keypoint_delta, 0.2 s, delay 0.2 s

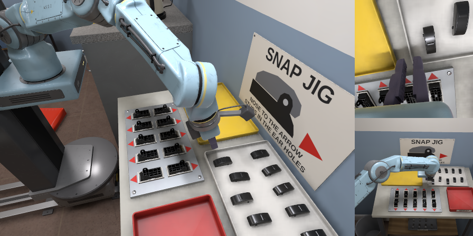R 83 385 323, 31 95 6, 21 0 -98, 12. Camera 442, -1 68 74, 100 2 0

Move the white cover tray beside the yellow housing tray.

R503511501
